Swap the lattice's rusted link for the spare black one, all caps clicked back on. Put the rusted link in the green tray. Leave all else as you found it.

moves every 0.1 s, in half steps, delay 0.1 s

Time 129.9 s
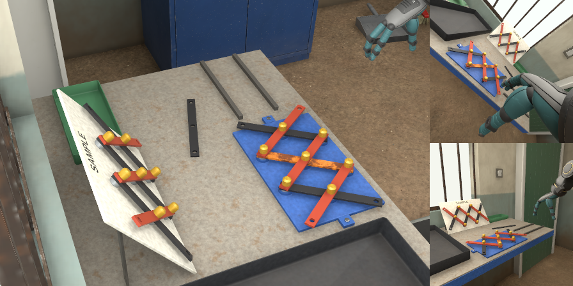C541 R597660507500600500405500467080t513490603i518589604m503590605e697595524

hold
B502498500
B506493501
R497500501 B512486502
B519479503
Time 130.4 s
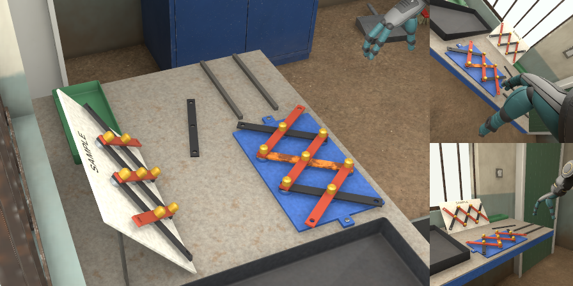C541 R594660508500600500406500467080t513490603i518589604m503590605e694595526

B526472503
B532466504
B537460505
B542456506
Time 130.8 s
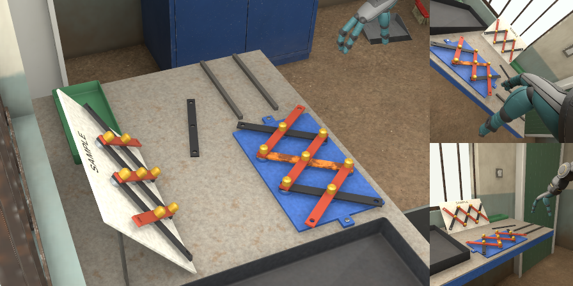C541 R579660515500600500406500466080t513490603i518589604m503590605e678595533

B545451506
B548448506
B550445506
B552444507
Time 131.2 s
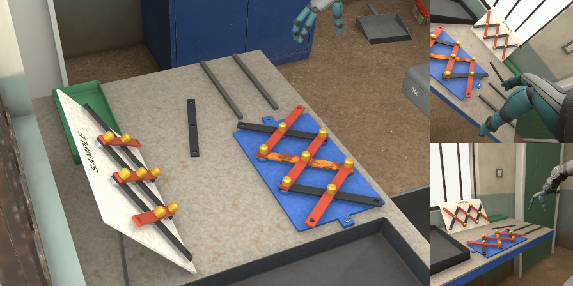C541 R555660526500600500407500464080t513490603i518589604m503590605e654595546

B553444507
B552445507
B550446506
B548448506
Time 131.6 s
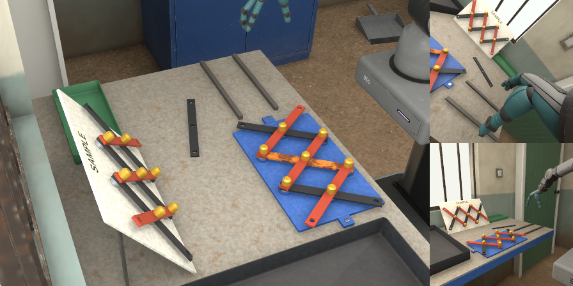C541 R528660537500600500407500463080t513490603i518589604m503590605e627595559

B545452506
B541457506
B535462505
B530467504
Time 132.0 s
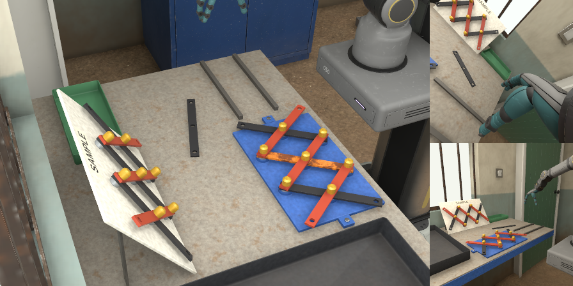C541 R506660545500600500408500461080t513490603i518589604m503590605e605595569

B525473503
B519480503
B512487502
hold
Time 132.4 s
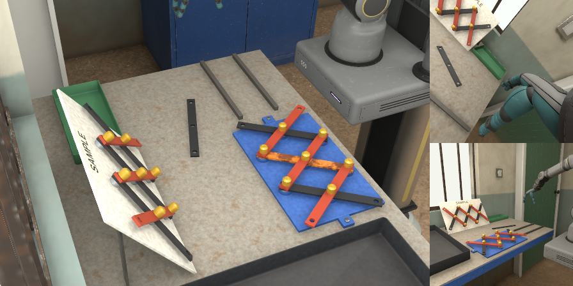C541 R495660550500600500408500461080t513490603i518589604m503590605e594595573

hold
hold
hold
hold
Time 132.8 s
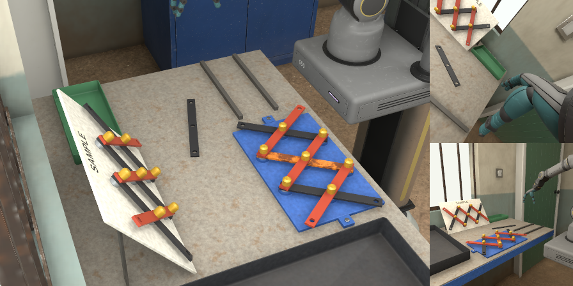C541 R495660550500600500408500461080t513490603i518589604m503590605e594595574

hold
Ri499500500m500494500
Ri497500500m500472495
Ri496500500m501453477
Ri496500500m502457463
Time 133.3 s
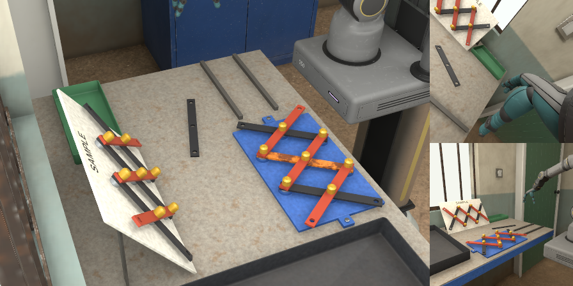C541 R495660550500600500408500461073t513490603i515589604m502561599e594595574

Rm503476466
Rm501492481
hold
Rm500499495
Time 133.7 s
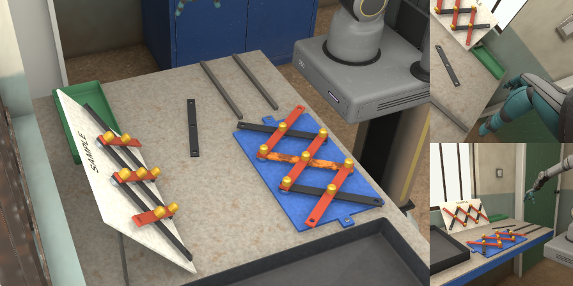C541 R495660550500600500408500461060t513490603i513588604m505537566e594595574

hold
R503502490500498500500
R509508467500492500500
R523518429500484500500
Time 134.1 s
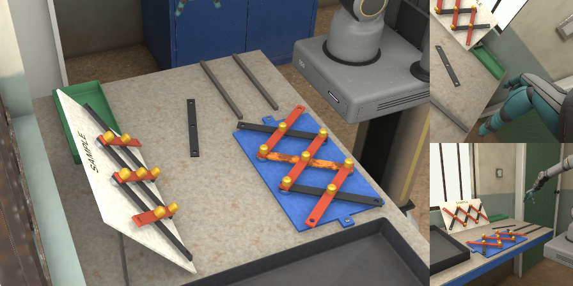C541 R496660548500600500408500460060t513489603i513588604m505536562e594595574

R540528388501474498500
R563538350501464498500e496500500
R590546326501456498500e496500500
R617552312500450500500e495500502
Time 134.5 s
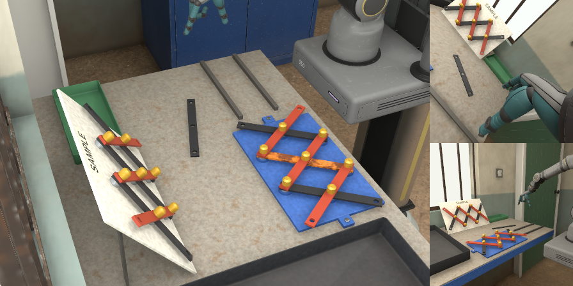C541 R503665529500600501416501446060t513489603i513588604m505536562e593596573

R640554314500448500500e496500498
R656552328498446499500e497500496
R659546354498448499500e499500497
R649540383498454499500e499500497
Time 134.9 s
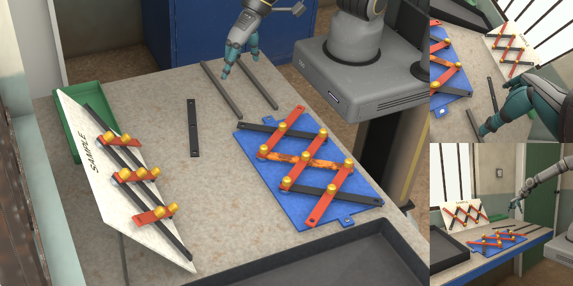C541 R525673502500600501434501425060t513489603i513588604m505536562e593596573

R623530415498464499500e498500499
R589522445498474499500
R551512471
hold
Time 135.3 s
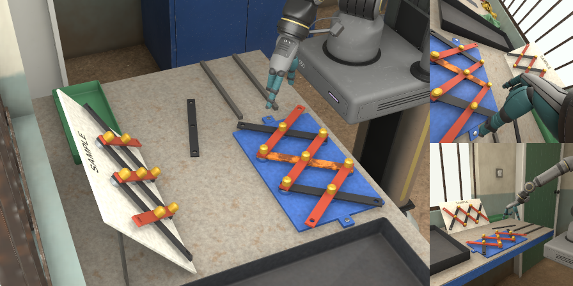C541 R541677491500600501447500415060t513489603i513588604m505536562e593596572

R506500496
hold
hold
hold
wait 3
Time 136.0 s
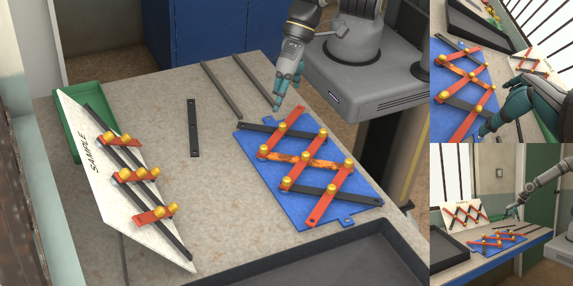C541 R542677491500600500448500415060t513489603i513588604m505536562e593596572

hold
R497502501t500505501i500495501
R497504501t500509500i500490496
R497508501t500511496i500488492
R497510501t500513489i500491488
R499512502t500512487i500491488
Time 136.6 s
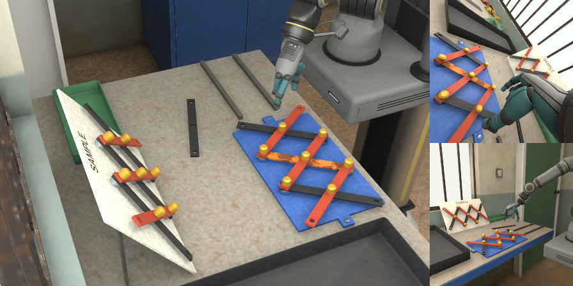C541 R542678491500600500448500415039t513503600i513573598m505536562e592596572

R499514502t500511490i500490493
R499514502t501511495i501489497
R499516502t501510498i501495499
R497516501t501505499i501495500
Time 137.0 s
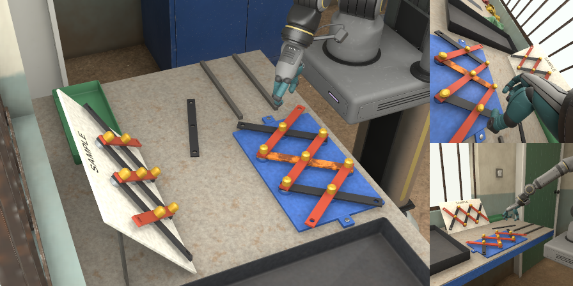C541 R542680491500600500448500415020t514516591i514562591m505536562e592596571

R497518501
R497518501
R497520501
R499520502t500501500
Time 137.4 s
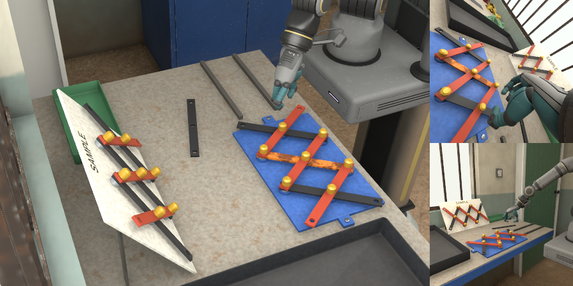C541 R542683491500600500448500415017t514518590i514559591m505536562e591596570

R499520502
R500518500t500502500
R498516499t500503499i501495498m500500499
R497516501t500501500i499500500m500501500
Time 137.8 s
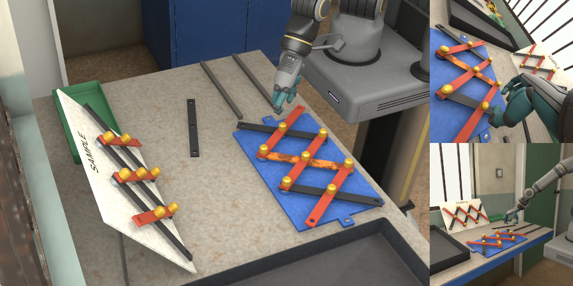C541 R542686491500600500448500415014t514520590i515558591m505536562e590596568

R497514501m500500501
R497514501t500499501i499502501m500500501
R499512502
R499510502
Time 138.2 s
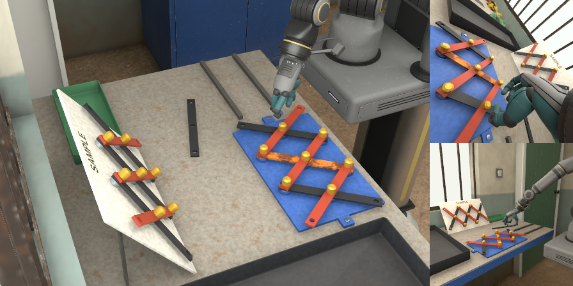C541 R542688491500600500448500415014t514520590i514559591m505537563e590596567

R499510502
hold
R497508501
hold
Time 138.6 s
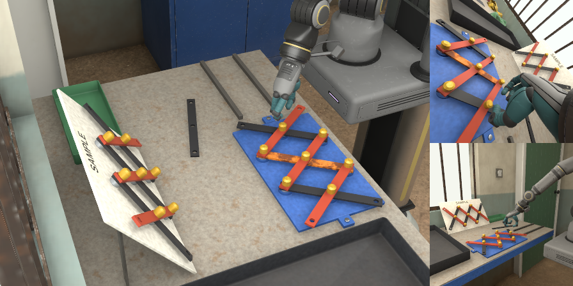C541 R542690491500600500448500415015t514520591i514559591m505537563e589596566

R497504501
hold
hold
R500500500
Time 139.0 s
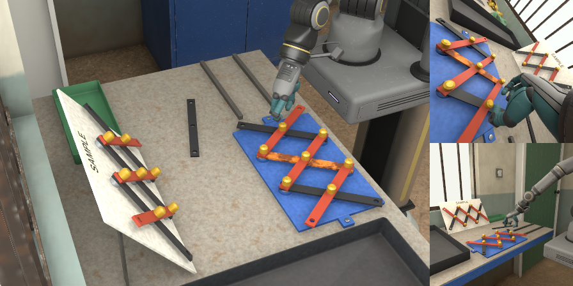C541 R542690491500600500448500415015t514520591i514559591m505537563e589596565

hold
hold
hold
R499514502
R499530502
